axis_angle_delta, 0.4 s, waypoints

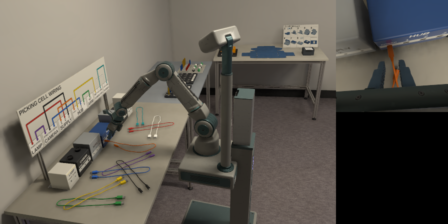R 653 80 80, 47 -1 -89, -1 -100 1, 26. Base. Camera -282 1405 980, 34 -83 -44, -94 -34 -8

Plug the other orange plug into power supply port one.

position: -4.4 0.4 -1.8; rotation: 0.01 0.00 -1.00 18.6
base: 0.0 0.0 0.0
